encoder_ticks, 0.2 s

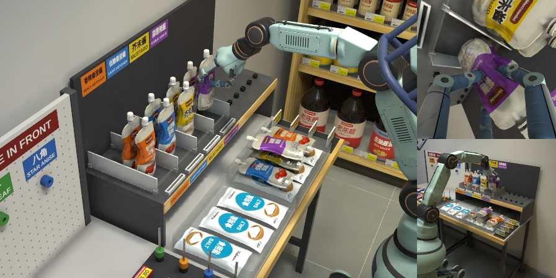R joints 8 13 74 8 43 -12, 660 -62 328, 62 0 -79, 79 1 62, 39, tips 0 -18 145, 27 12 147, -31 15 147. Torso joints 118. Base. Camera 9 1290 1214, 34 -72 -60, -89 -46 4
2135,2201,2889,2144,2537,1913,39,0,-18,145,27,12,147,-31,15,147,118,0,0,2048

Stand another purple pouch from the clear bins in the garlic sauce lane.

2136,2216,2900,2161,2512,1887,24,0,-17,145,19,11,145,-23,13,145,118,0,0,2048
